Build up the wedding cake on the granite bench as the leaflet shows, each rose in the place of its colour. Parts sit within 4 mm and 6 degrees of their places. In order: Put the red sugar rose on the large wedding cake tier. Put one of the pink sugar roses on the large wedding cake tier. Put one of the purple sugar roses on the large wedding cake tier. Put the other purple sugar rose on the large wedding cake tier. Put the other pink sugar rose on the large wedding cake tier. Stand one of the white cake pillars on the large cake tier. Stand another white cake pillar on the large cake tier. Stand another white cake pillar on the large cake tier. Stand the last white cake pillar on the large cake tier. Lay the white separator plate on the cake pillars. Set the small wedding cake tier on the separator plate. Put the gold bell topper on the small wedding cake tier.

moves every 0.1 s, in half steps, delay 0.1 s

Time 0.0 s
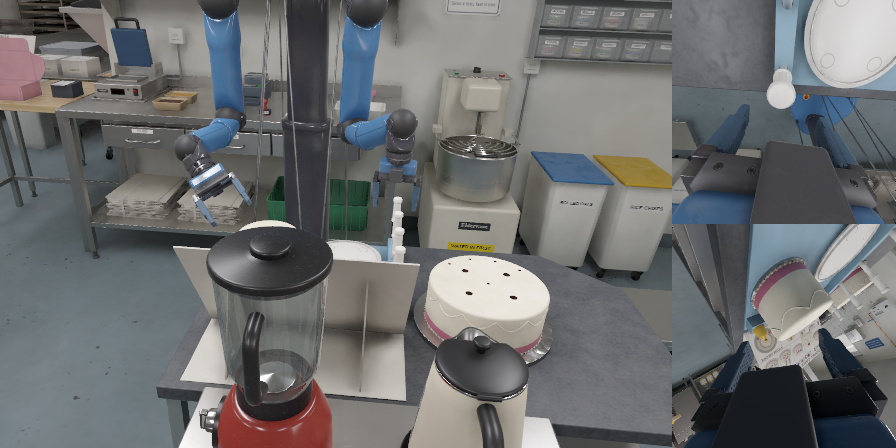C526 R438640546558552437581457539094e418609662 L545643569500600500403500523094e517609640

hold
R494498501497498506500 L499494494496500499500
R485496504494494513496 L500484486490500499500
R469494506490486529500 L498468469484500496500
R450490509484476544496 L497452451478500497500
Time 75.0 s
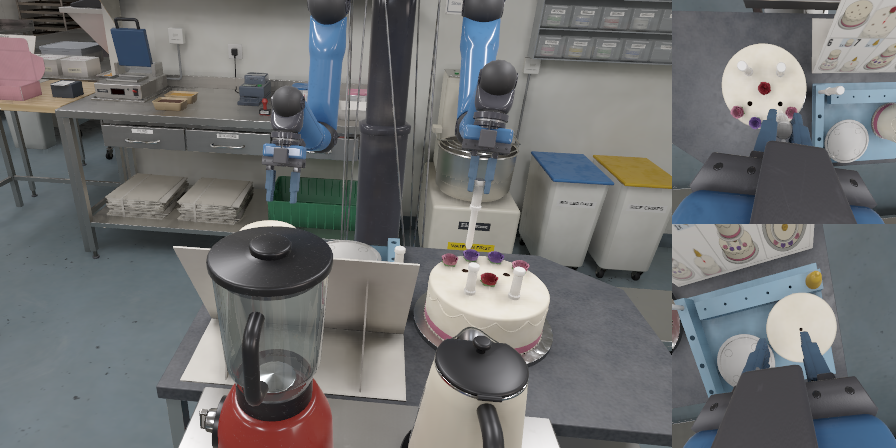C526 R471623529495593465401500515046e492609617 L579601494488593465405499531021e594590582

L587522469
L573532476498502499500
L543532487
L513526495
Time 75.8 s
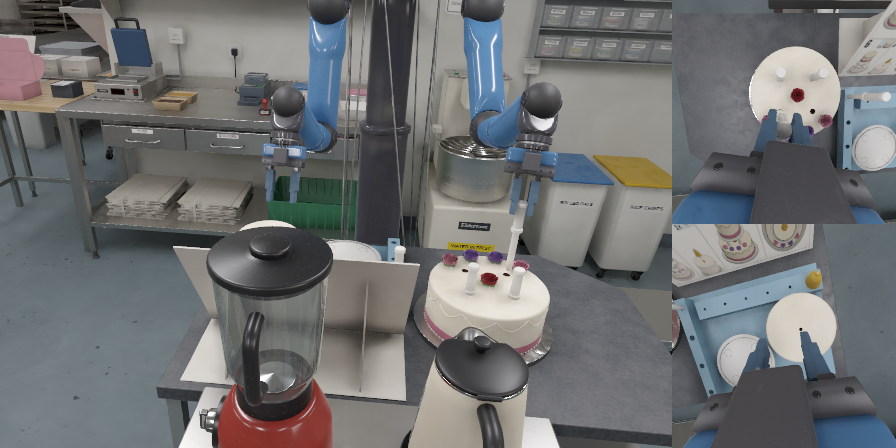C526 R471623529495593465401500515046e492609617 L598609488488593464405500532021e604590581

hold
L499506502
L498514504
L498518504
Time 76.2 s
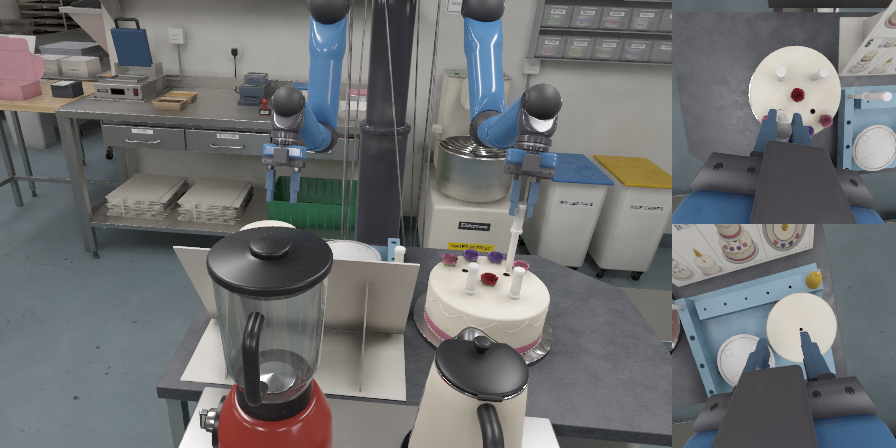C526 R471623529494593465401500515046e492609617 L598610488488593464405500532021e604590581

L497522501
L500530500
L500538500
L500550500
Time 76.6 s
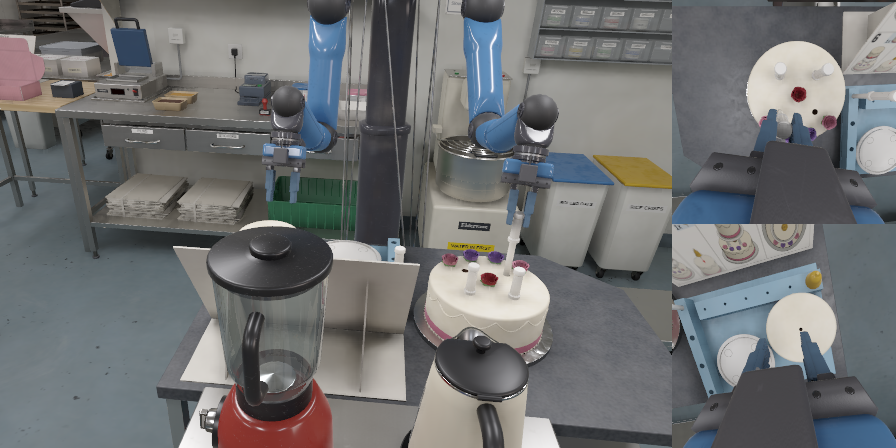C526 R471623529495593465401500515046e492609617 L597617488488593464405500532021e604592583

L499558502
L501558503
L502556501500500500500
L502548501
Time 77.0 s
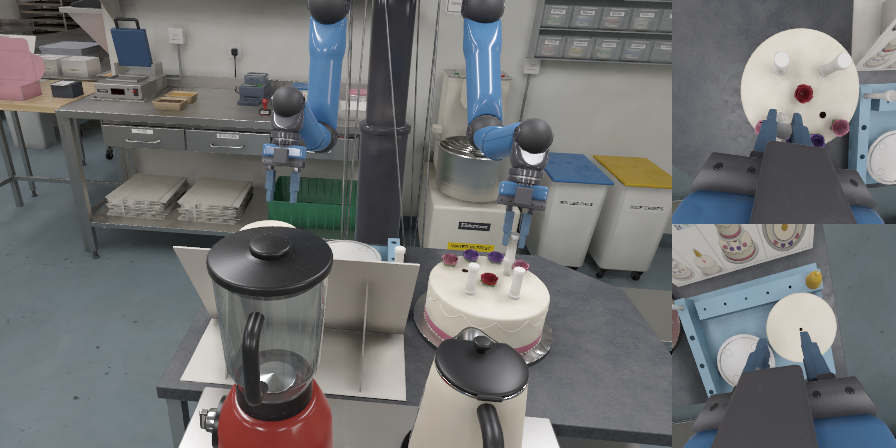C526 R471623529494593465401500515046e492609617 L597629488488593465405500532021e604594586

L499532502500500500524
L499516502
L500506500
hold
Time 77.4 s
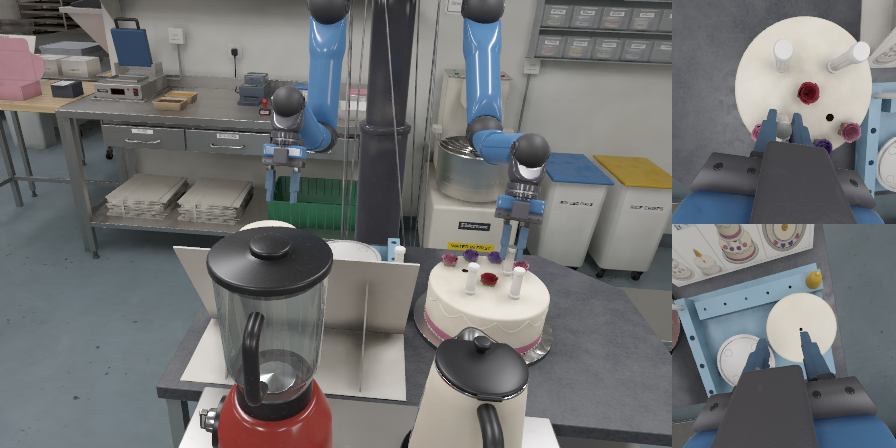C526 R471623529494593465401500515046e492609617 L597636488488593465405500532021e604595588

hold
hold
hold
hold
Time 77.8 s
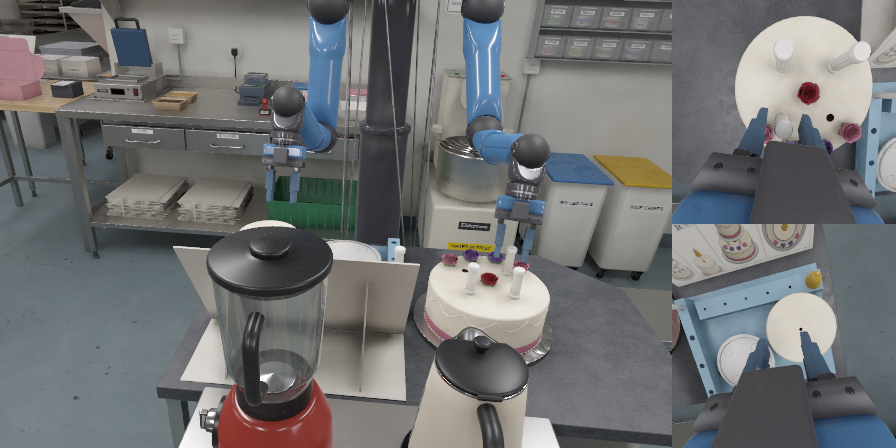C526 R471623529494593465401500515046e492609617 L597636488488593465405500532045e604595588

hold
L499486502
L499470502
L494446499
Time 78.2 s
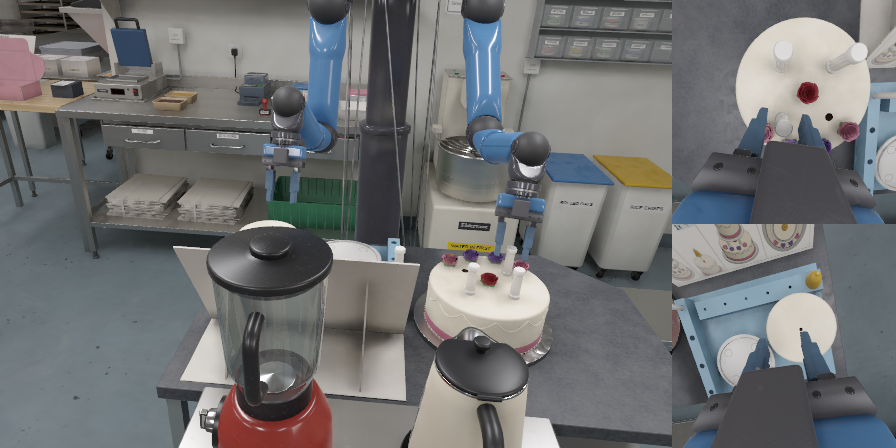C526 R471623529494593465401500515046e492609617 L597634488488593465405500532045e604595588

L483432499
L448442498503498499500
L413464498
L396480497501498498500
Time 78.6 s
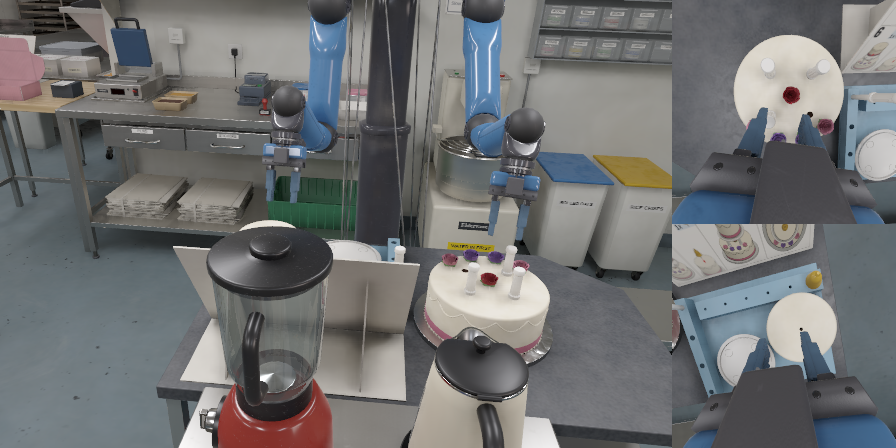C526 R471623529494593465401500515046e492609617 L589622488488593465405500531045e602593585

L393492498503498499500
L393500498502498501500
L395502498500496500500
L397504499
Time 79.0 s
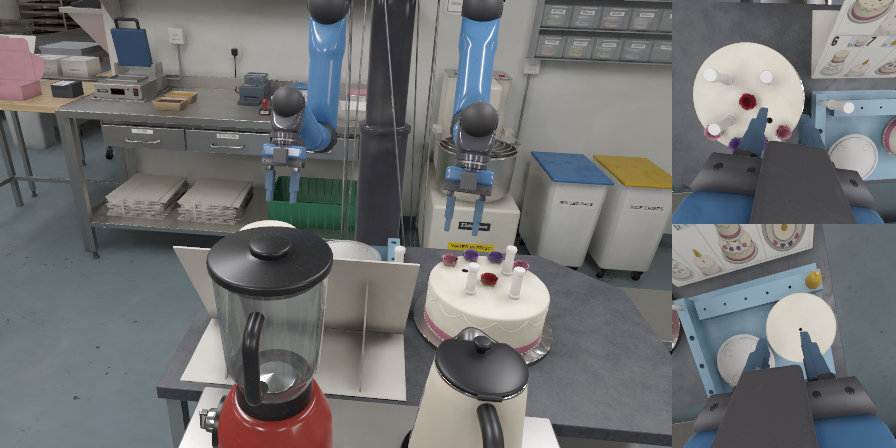C526 R471624529494593465401500515046e492609617 L565620488489594466405500530045e591589582

L398504497502498501500
L402508497
L413510498
L443514500500500500500
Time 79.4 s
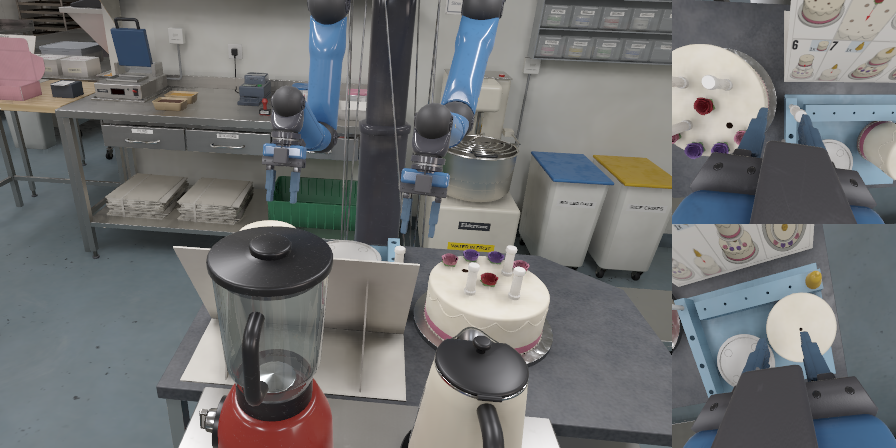C526 R471623529494593465401500515046e492609617 L543622487490594467404500528045e580584579

L473516501
L493512501
hold
hold
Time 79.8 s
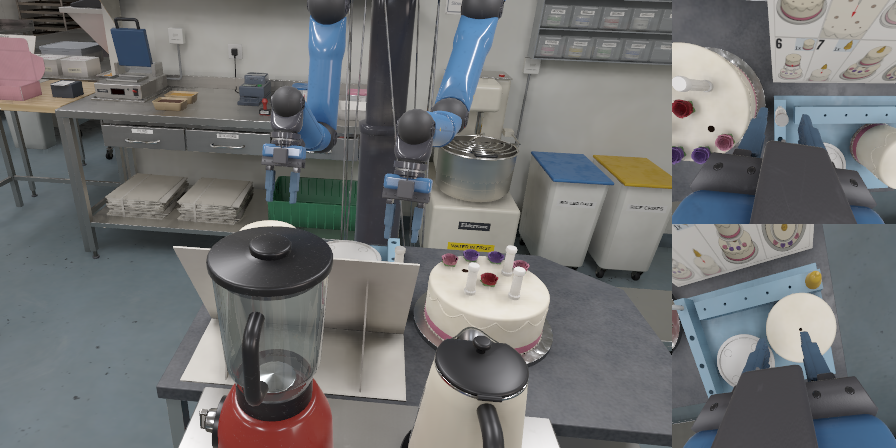C526 R471623529495593465401500515046e492609617 L537625487490594467404500528045e576582578

hold
hold
L500512500
L503526499
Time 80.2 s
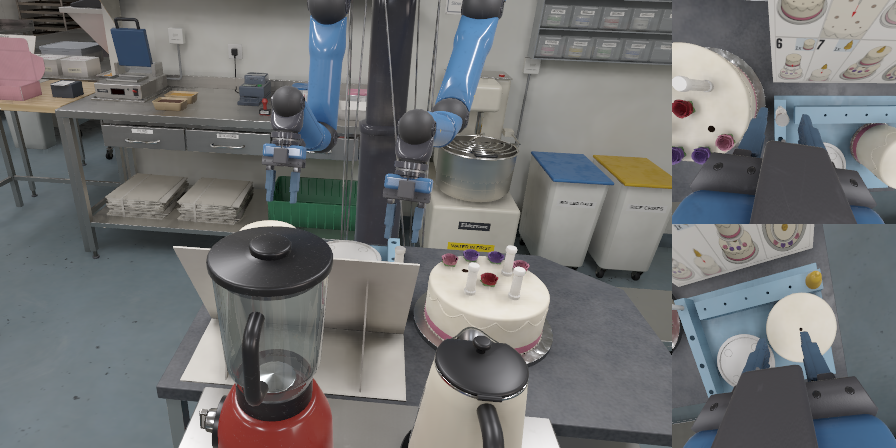C526 R471623529495593465401500515046e492609617 L537625487490594467404500528045e576582578

L503538499
L502544501
L499542502
L499532502
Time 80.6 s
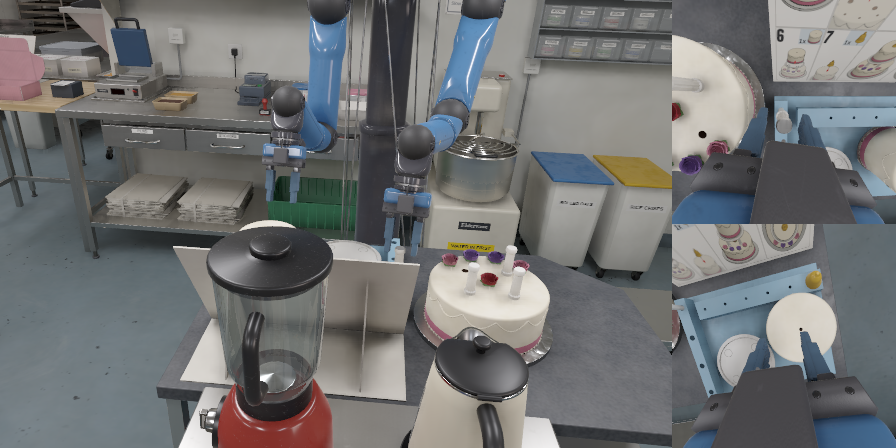C526 R471623529494593465401500515046e492609617 L538634487490594467404500528045e576582578

L500516500
hold
hold
L499498502500498500464
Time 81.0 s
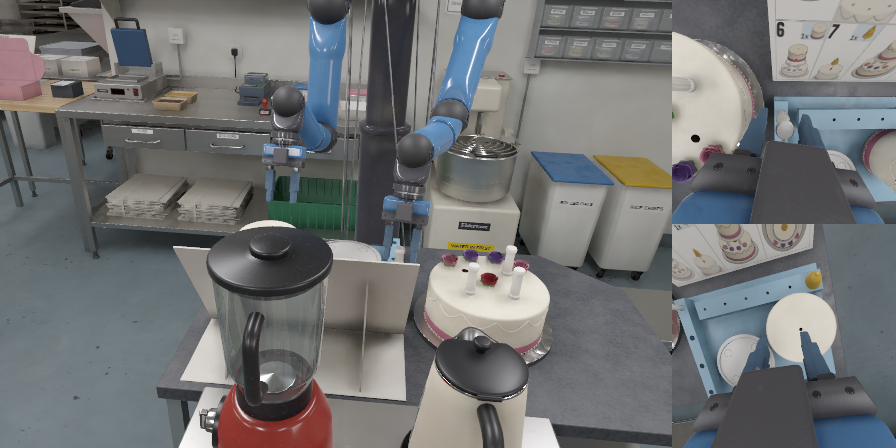C526 R471623529495593465401500515046e492609617 L537637487490594467404500528045e577583579

L499500502
hold
hold
L500500500
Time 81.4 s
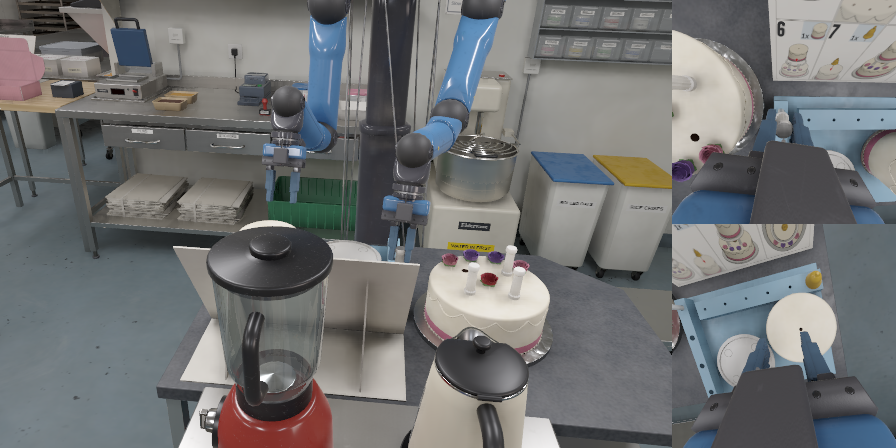C526 R471623529494593465401500515046e492609617 L537637487490594467404500527022e576583579

hold
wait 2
L502488501
L502472501
L500458500
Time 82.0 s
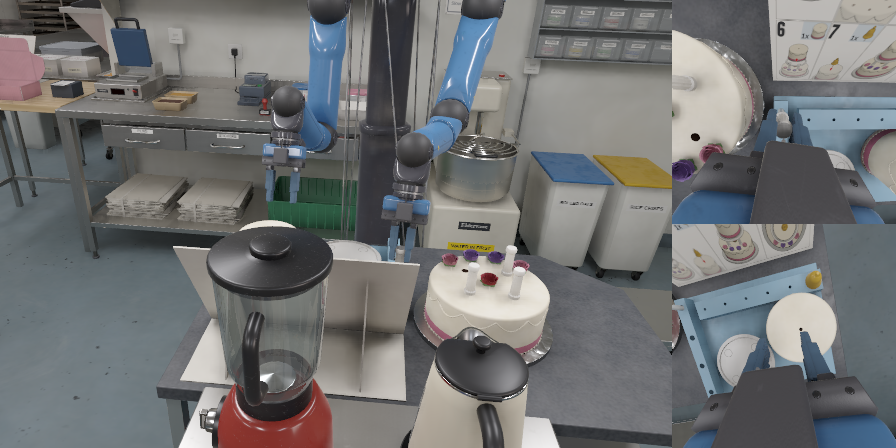C526 R471623529494593465401500515046e492609617 L537636487490594467404500527021e576583579

L500448500
L504432502500502500500
L511418501
L530412503501502498500
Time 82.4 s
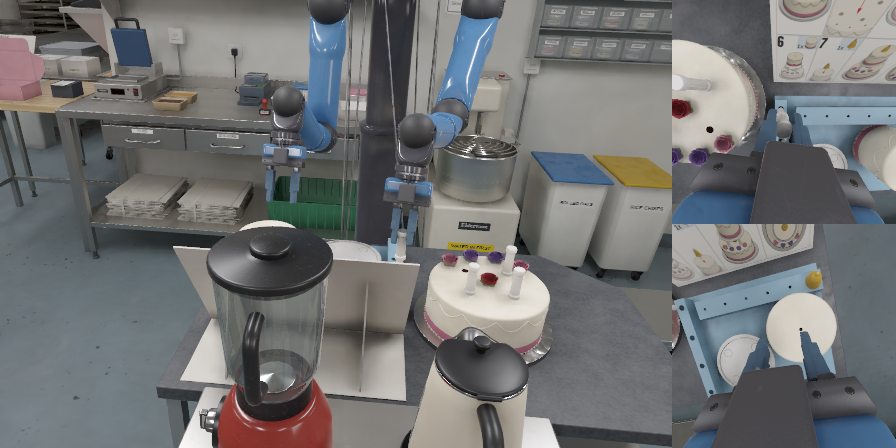C526 R471623529495593465401500515046e492609617 L538625487490594467404500528021e576582578

L548414505
L571430508502502501500
L590448510502504501500
L601470511
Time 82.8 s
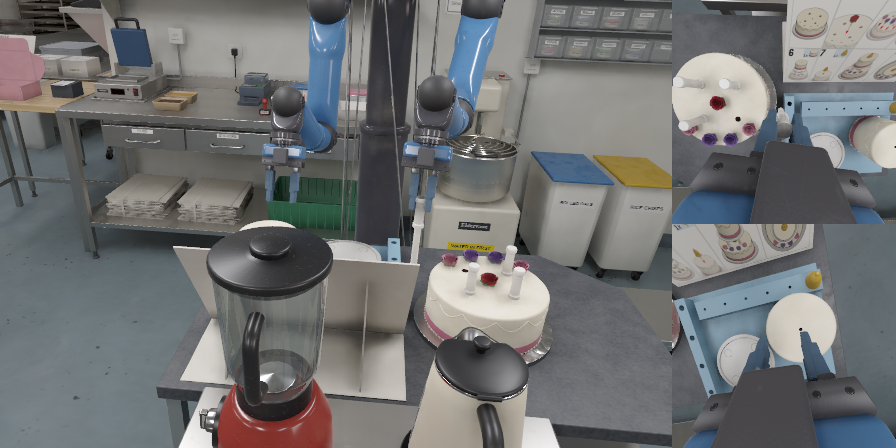C526 R471624529495593465401500515046e492609617 L548606488490594467404500529021e580582576

L602488512500502500500
L594510512500502500500
L578528512501502498500
L544532505
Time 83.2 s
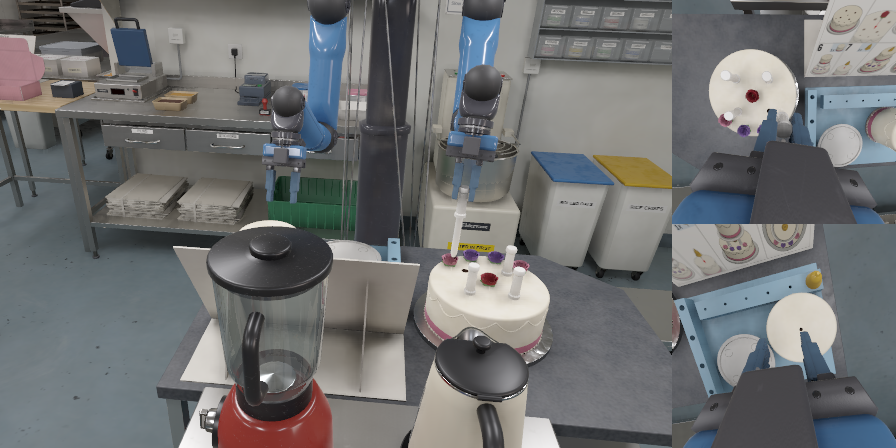C526 R471623529495593465401500515046e492609617 L570603491489594468405499532021e591587578

L515528500
L502518501
hold
hold
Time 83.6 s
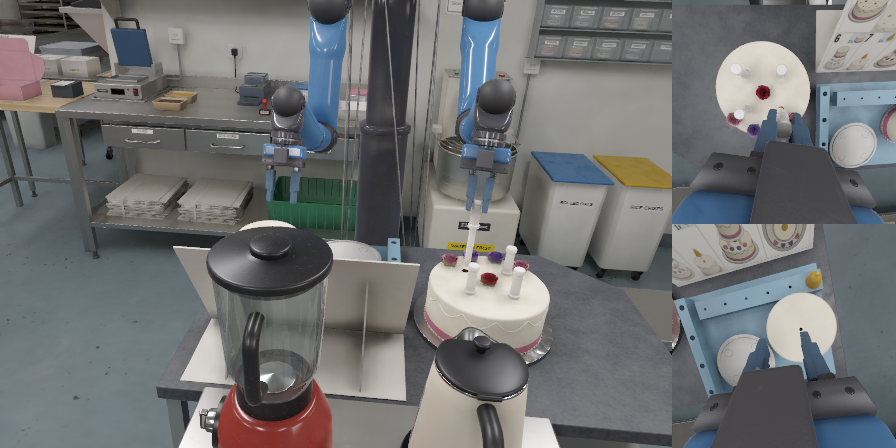C526 R471623529494593465401500515046e492609617 L576609491489594468405500532021e594589581

hold
hold
L500508500
L497516501
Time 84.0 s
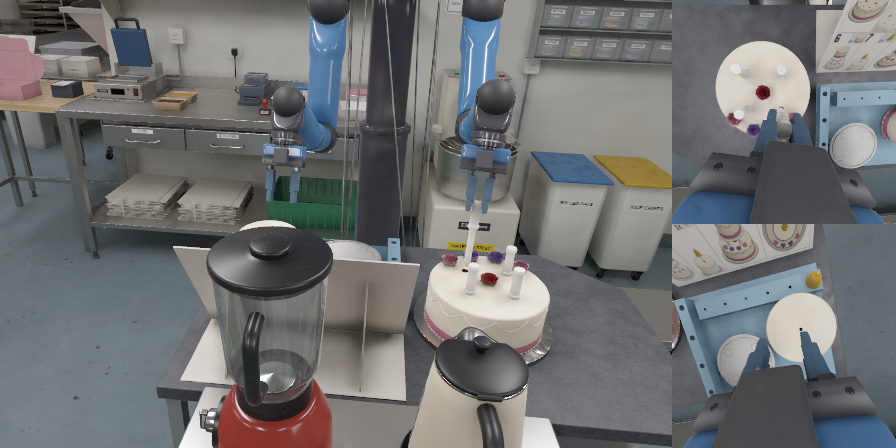C526 R471623529494593465401500515046e492609617 L576610491489594468405500532021e594589581

L497518501
L500520500
L501530503
L501540503
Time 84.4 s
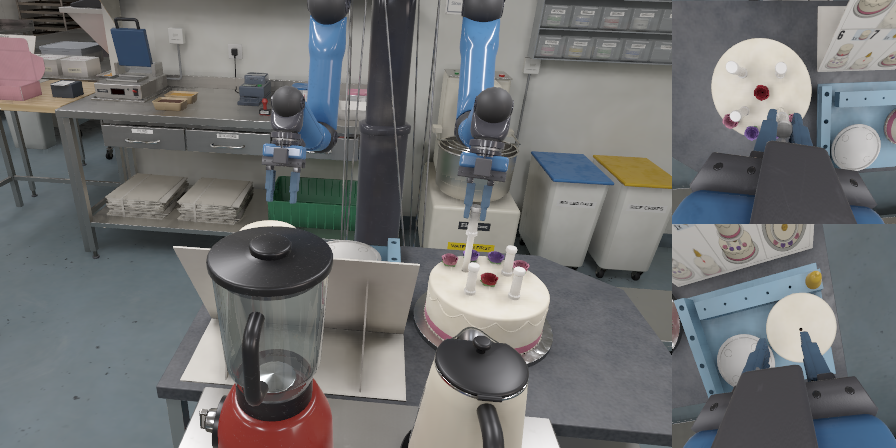C526 R471623529495593465401500515046e492609617 L575614491489594468405500532021e594590582

L500550500
L498556499
L500560500
L500558500
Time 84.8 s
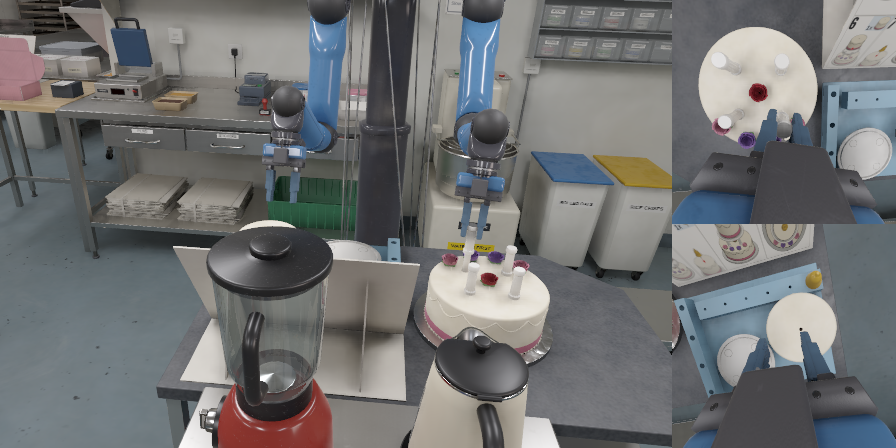C526 R471623529494593465401500515046e492609617 L575626491489594468405500532021e595593585

L499546502
L499532502500500500524
L500516500
L500506500
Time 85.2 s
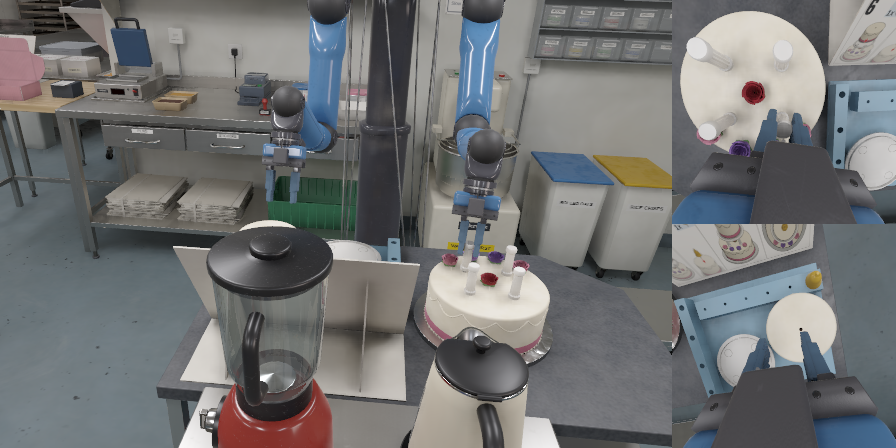C526 R471623529494593465401500515046e492609617 L575636491489594468405500532021e595594587

hold
hold
hold
hold
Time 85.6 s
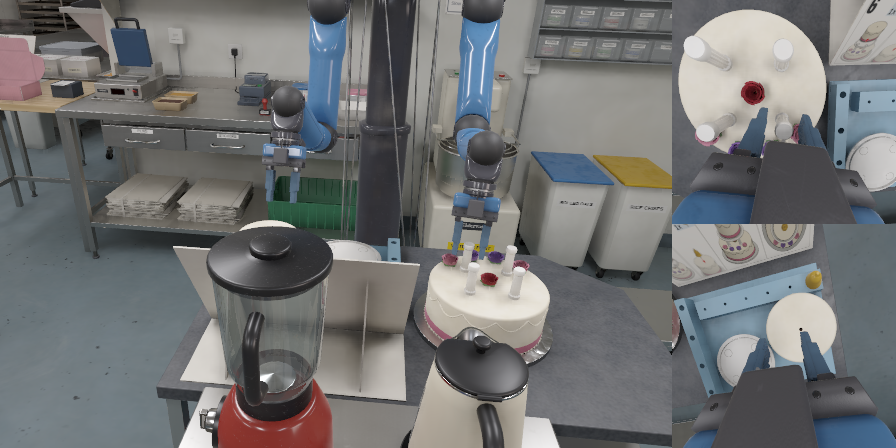C526 R471623529494593465401500515046e492609617 L575636491489594468405500532045e595594588

hold
hold
R507506508500490504500 L500486500
R519514517501478507496 L502472501
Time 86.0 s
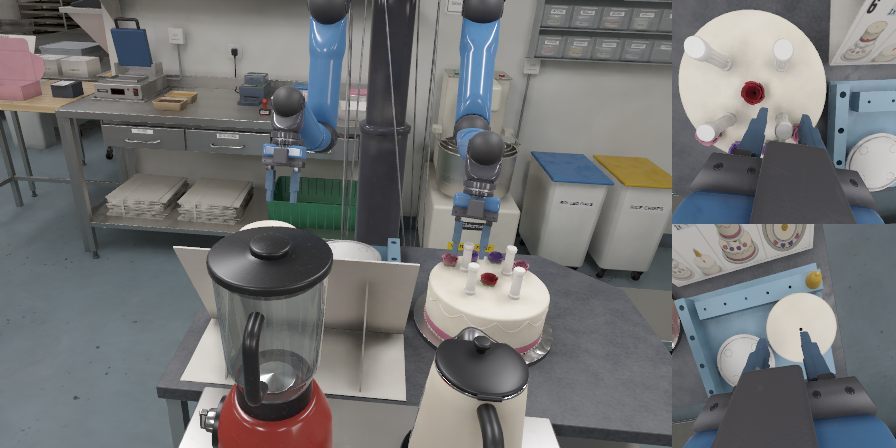C526 R471624529494593464401499514046e492609617 L575636491489594468405500532045e595594588

R535526534500460513500 L506454505
R549538547498442519493 L516444514500498500500
R557546554499434522500 L542460533500490500500
R561548559500430524496 L571486552500482500500
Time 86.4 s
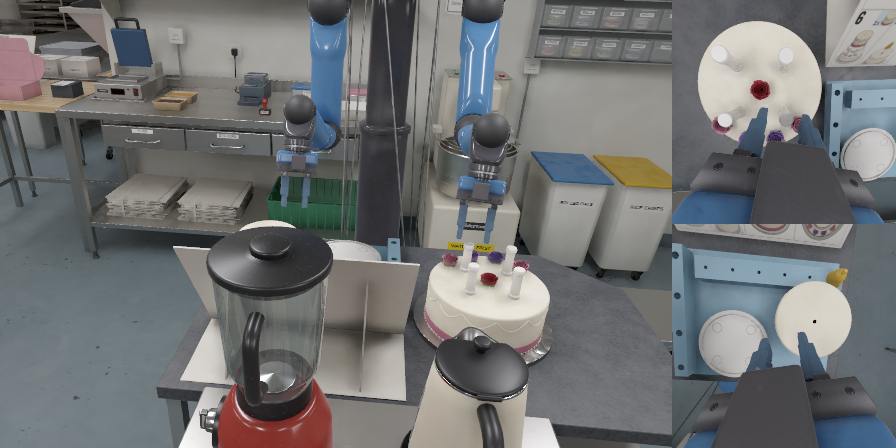C526 R480631537496593463403488479039e496610628 L578626493490594468405500530045e595594587

R563548560499426526500 L583500560502476501500
R562548557497426525497 L584504561502474501500
R558548555496426527500 L583506560501476498500
R557548554496426527496 L581506559501478498500
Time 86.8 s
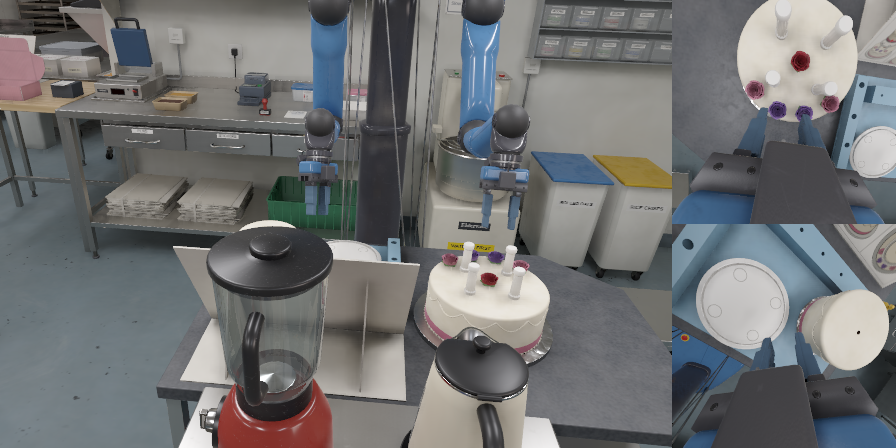C526 R494642550499592461434470431032e497608648 L596625506495594467401500513045e601601598

R552544550496426527500 L581504559501478498500
R547542546496430527500 L582502562500478500500
R543542541496442523500 L583500560500478500500
R537538534497456516500 L581498559500478500500
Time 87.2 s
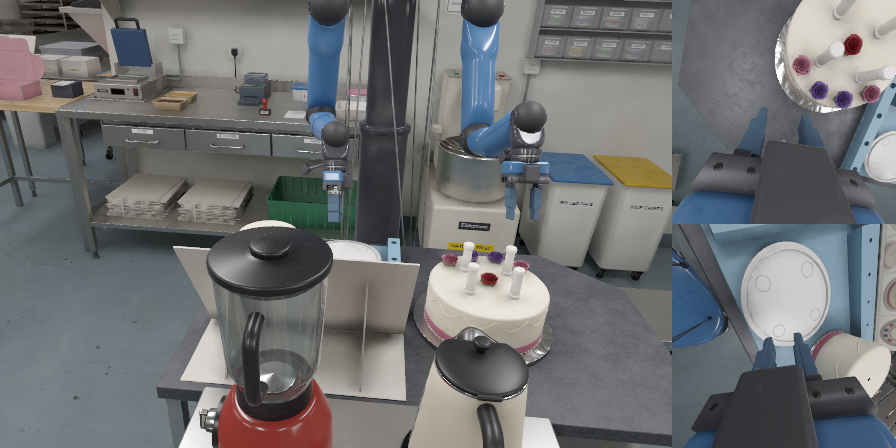C526 R505652561502591459487459410028e492604663 L614626520501594466400500496045e606605610

R525532522498472510500 L581496559500480500500
R512526512500486504500 L581494559499480497500
R505516504 L574494554499482497500
R502506501500500500500 L564492547498484499500
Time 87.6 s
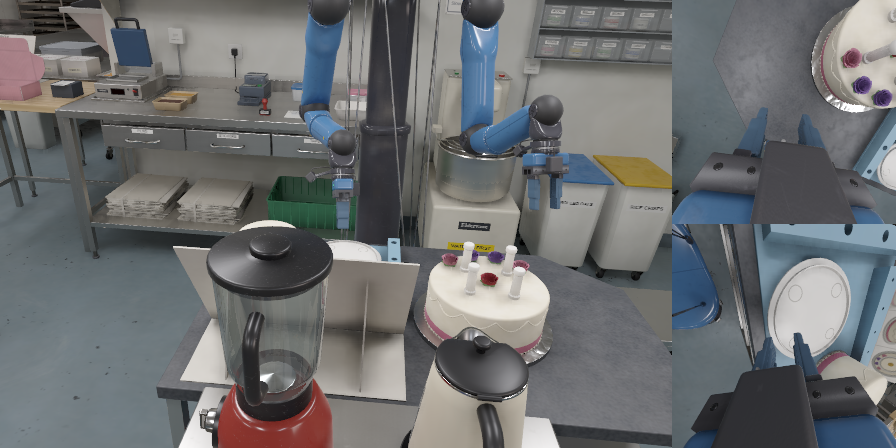C526 R510659565503591458507458409028e486602667 L632625533507594466402500480045e609608619

L546494534500488500500
L528496520500492500500
L514498508
hold
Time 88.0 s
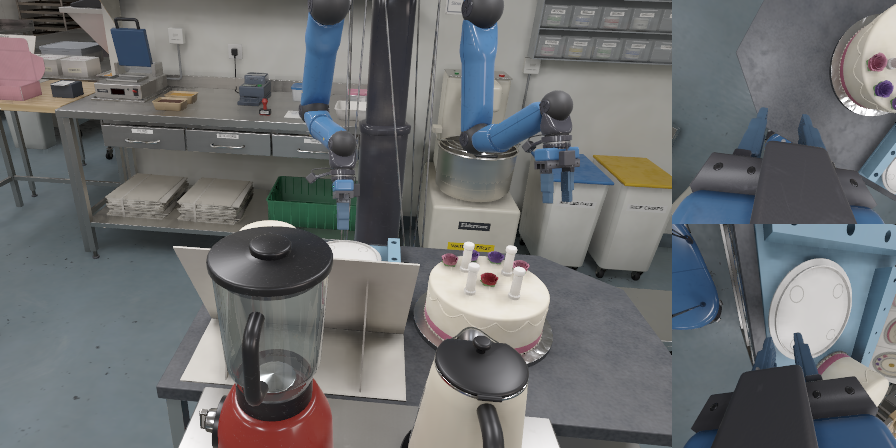C526 R510659565503591458507458410028e486602667 L641623540509593465404499473045e610609623

L500500500501500498500
hold
hold
R499508502
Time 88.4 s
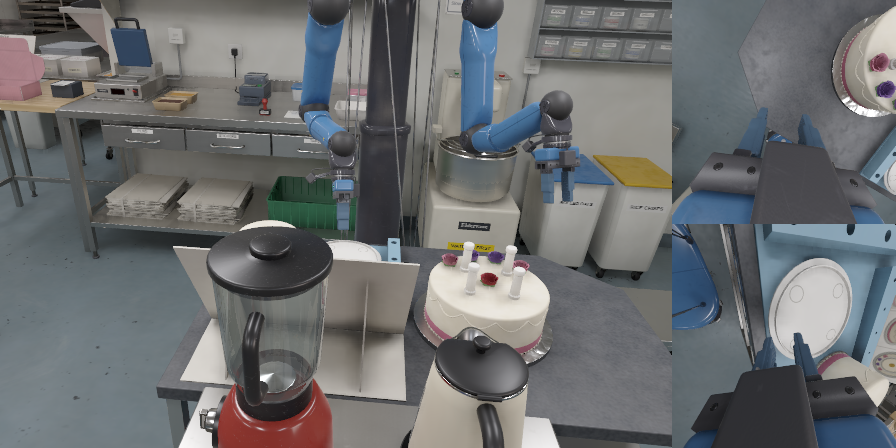C526 R510659565503591458506458410028e486602667 L642623540510593466404500473045e610609624

R500518504
R500532504
R499540502 L498498499
R499534497
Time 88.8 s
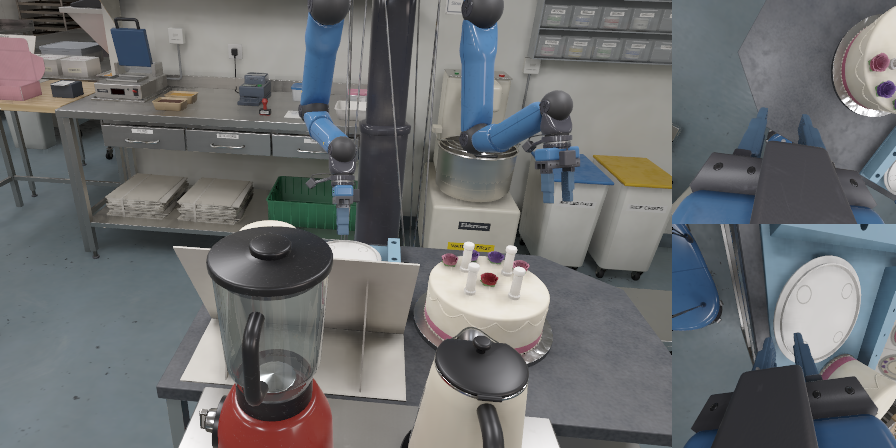C526 R510665566503591458507458409028e486602667 L642623540510593466404500473045e610609624

R501522494500500500472
R501510494
R502502496
hold
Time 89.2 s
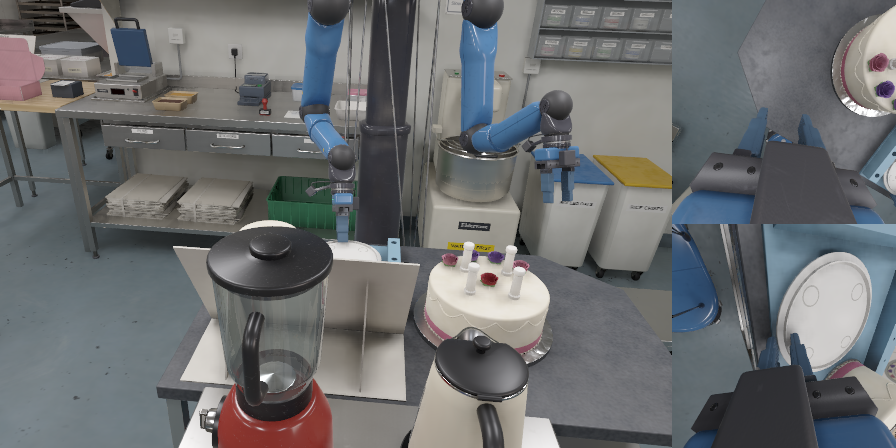C526 R510669565503591458506458409014e486602665 L641623540510593466404500473045e610609623

R499500502
hold
hold
R500500500
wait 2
R500488500
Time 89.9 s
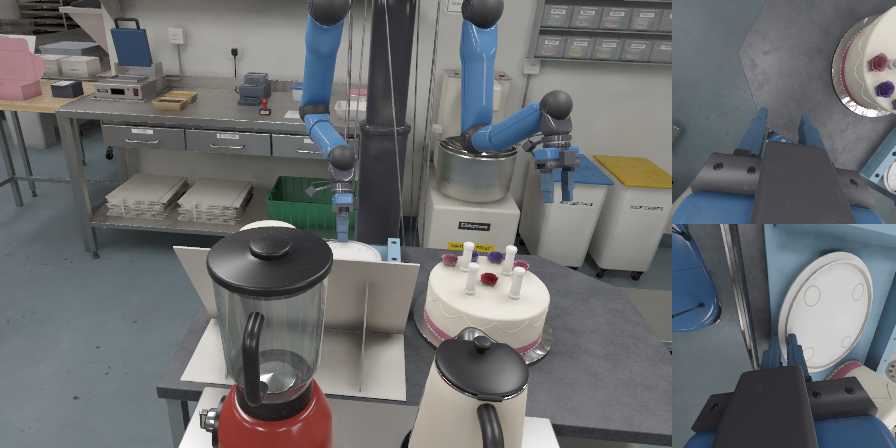C526 R510669565503591458507458409013e486602665 L641623540510593466404500473045e610609623

R500470500
R503444497
R507424494
R514410489
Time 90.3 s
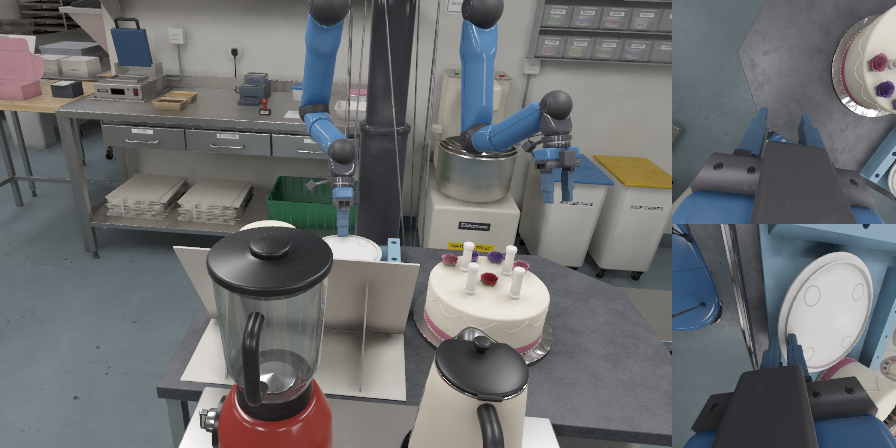C526 R510662565503591458506458409013e486602666 L641623539510593466404500473045e610609623

R521404483498502499500
R530408474
R541414464
R551424455500502500500
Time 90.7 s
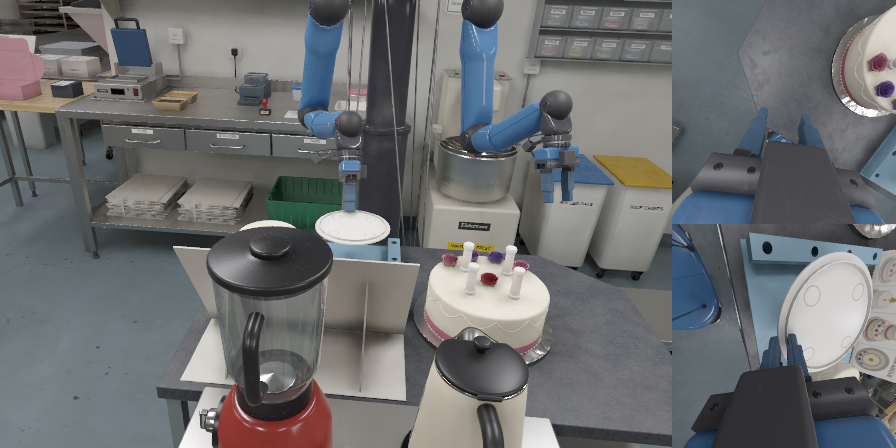C526 R514642561503591458506458409013e486605659 L641623540510593466404500473045e610609623

R561434449
R568446443
R574458439
R577468438498502499500
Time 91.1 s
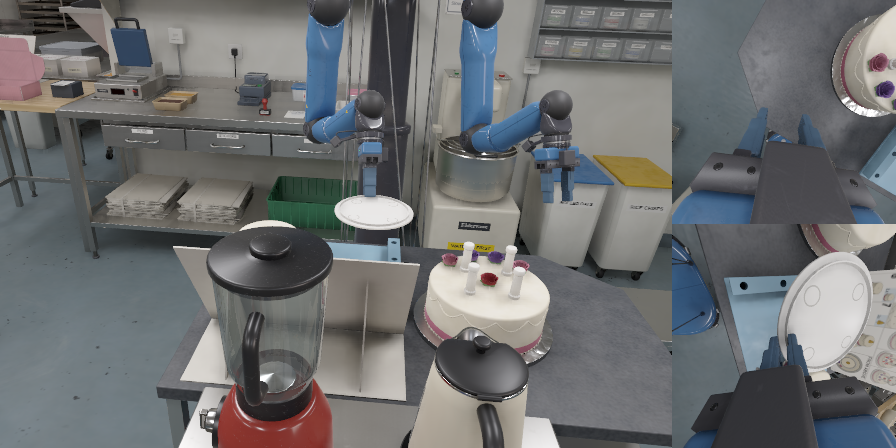C526 R527627550502591458505458409013e492610638 L641623539510593466404500473045e610609623

R577476438
R577484436
R578488435498500499500
R578492435
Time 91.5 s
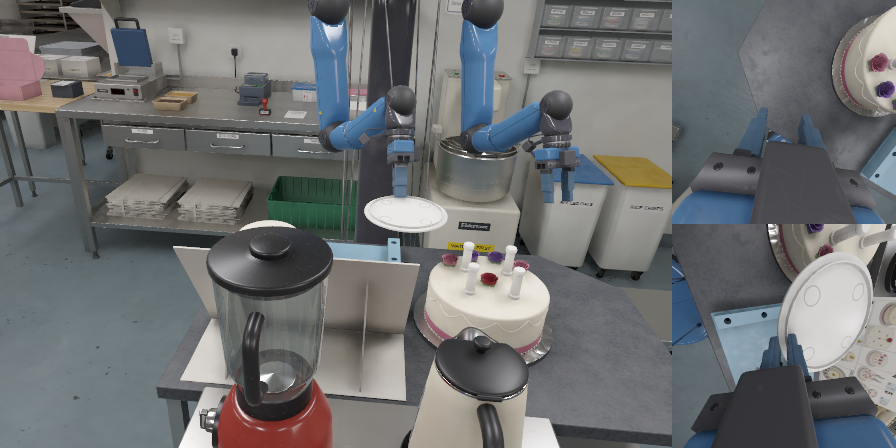C526 R545622536502591458504458409013e505609618 L641623540510593466404500473045e610609623

R578494435498502499500
R578494435
R577494436
R579496437
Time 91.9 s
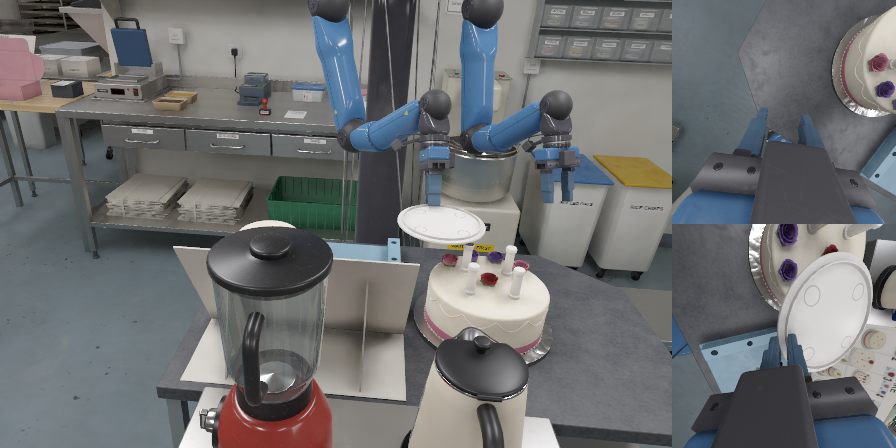C526 R562621521501591459503459409013e518603602 L641623539510593466404500473045e610609623

R577498436498502499500
R571500440
R563504448
R539512467
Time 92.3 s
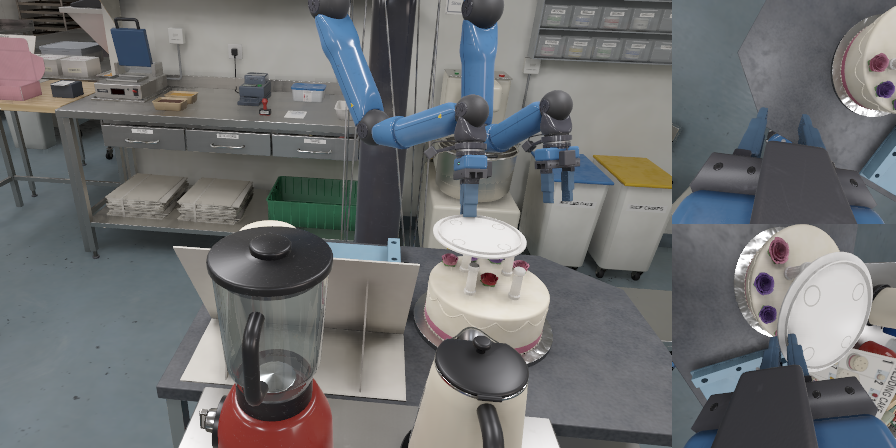C526 R579621507500591459502459409013e531592590 L641623539510593466404500473045e610609623

R515516487
R501512498
R497504501 L499498502
R497500501498500499500
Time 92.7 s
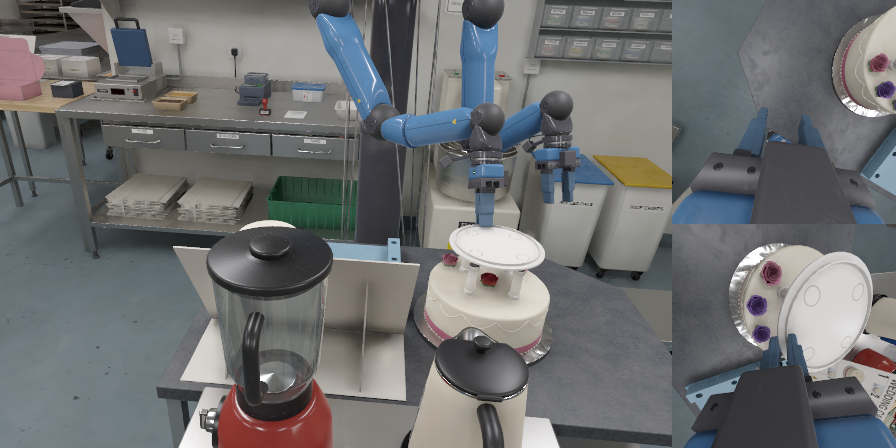C526 R585623502501591458502458409013e534589586 L642623539510593466404500473045e610609623

hold
hold
hold
hold
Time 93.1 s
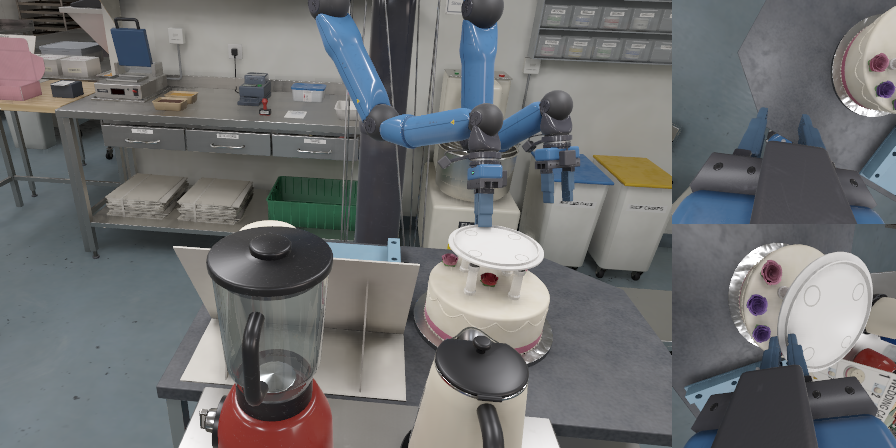C526 R585624503501591458502458409013e534589587 L642623539510593466404500473045e610609623

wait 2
R500504500
R499512497
R498516499
R500516500
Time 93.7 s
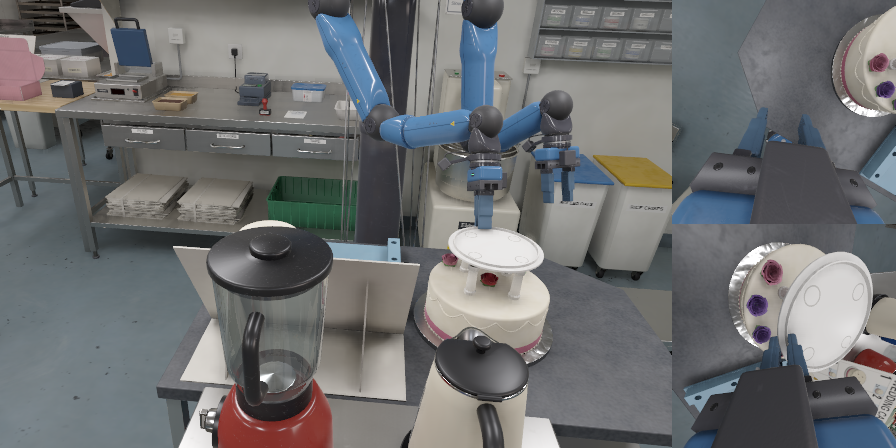C526 R585625502501591458502458409013e534589587 L642623540510593466404500473045e610609623

R500514500
R500510500500500500519
R499506502
hold
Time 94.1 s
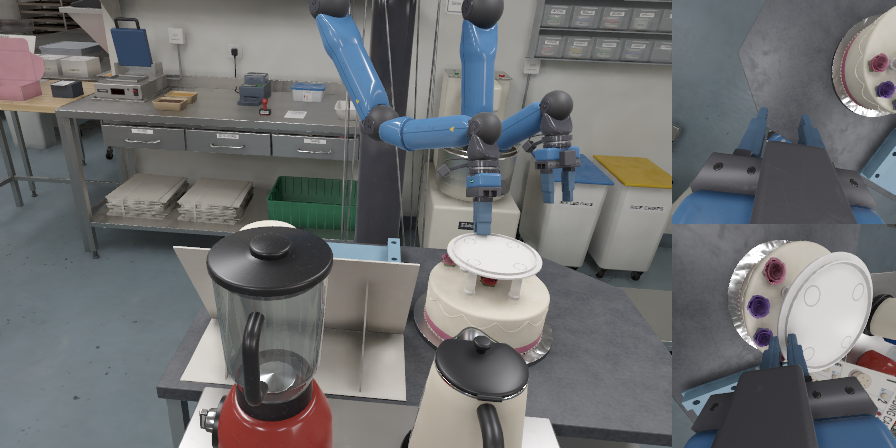C526 R585629502501591458502458409013e533589587 L642623539510593466404500473045e610609623

hold
hold
hold
R500500500
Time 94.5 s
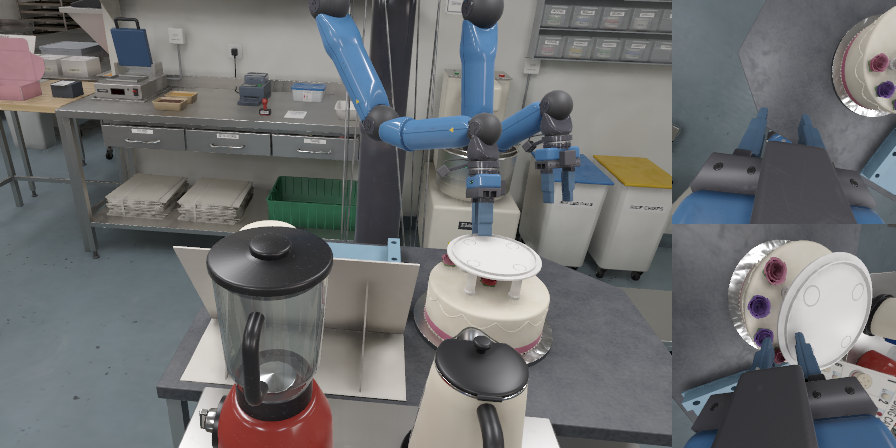C526 R585629502501591458502458409032e533590587 L642623540510593466404500473045e610609623

hold
hold
R500486500 L489502499503506499503
R499468502499502497503 L472506498504514500506
R496442500502514492500 L449514496507526499500
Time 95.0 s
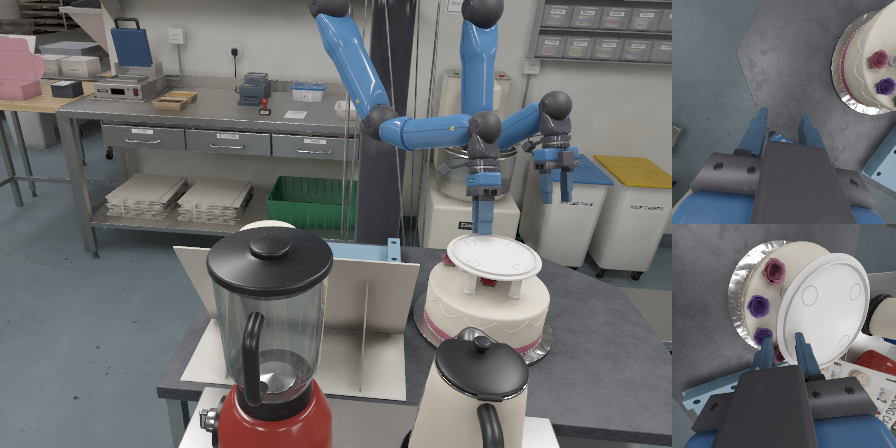C526 R585627502501591458501458409032e533589587 L640624539509594467403501476045e609609623

R487420499506528483507 L429520496511538496511
R470410497507540475500 L415522494511546496500
R451416497508546473503 L405524492510550498505
R426438495510546474500 L400526492510554498500
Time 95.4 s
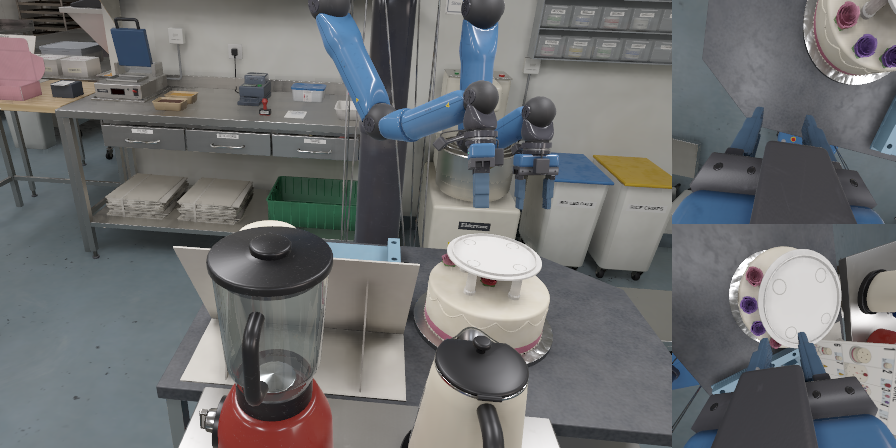C526 R580609502505592460474463411042e533588584 L623628538502596472400504507061e607609624

R407462493509542476503 L401526495511556501506
R398482493510540478500 L401524495510556502500
R394494491511538481503 L402524493508556502505
R394498491511538481500 L402524493505556502500
